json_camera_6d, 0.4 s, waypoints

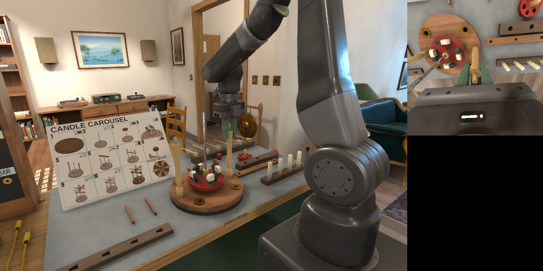R 95 -4 796, 4 95 30, 84 -19 50, 23. Base. Camera 1319, -4 -95 -31
{"arm": {"position": [0.095, -0.004, 0.796], "rotation": [-0.536, -0.231, 0.812, 0.843, -0.195, 0.501], "gripper": 0.023}, "base": [0.000, 0.000, 0.000]}

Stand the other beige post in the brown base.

{"arm": {"position": [0.095, 0.004, 0.798], "rotation": [-0.531, -0.240, 0.813, 0.846, -0.197, 0.495], "gripper": 0.040}, "base": [0.000, 0.000, 0.000]}
